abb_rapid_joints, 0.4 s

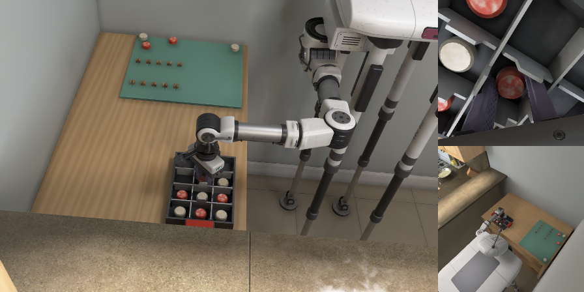R joints -97 92 89 95 87 91 -43, 591 406 26, 0 0 -100, 70 -72 0, 32. Torso joints 594. Base. Camera 602 1287 1140, -4 -68 -74, -100 -3 8
MoveAbsJ [-96.9,92.4,88.5,95.4,87.4,91.0,-42.7], vmax, fine, tool0;
g_MoveTo 32.0;
Set_torso [593.8];
Set_base [0.0,0.0,0.0];

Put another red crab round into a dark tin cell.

MoveAbsJ [-97.0,91.7,88.6,95.5,88.1,91.0,-42.8], vmax, fine, tool0;
g_MoveTo 35.0;
Set_torso [597.2];
